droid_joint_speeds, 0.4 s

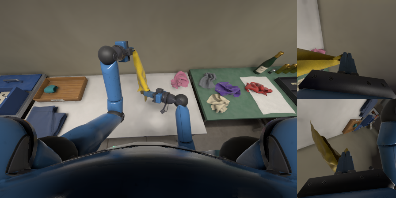R joints -9 -7 130 54 -73 -14, 448 17 325, 42 85 -31, -69 52 50, 2. L joints -7 30 125 10 -92 -84, 648 105 494, 85 -29 -44, 47 3 88, 2. Torso joints 752. Base. Head 0 60. Camera 97 0 861, 50 0 -87, 0 -100 0

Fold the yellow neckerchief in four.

[0.00, 0.00, 0.00, 0.00, 0.00, 0.00, 0.96, 0.00, 0.00, 0.00, 0.00, 0.00, 0.00, 1.00, 0.000, 0.000, 0.000, 0.000, 0.00, 0.00]
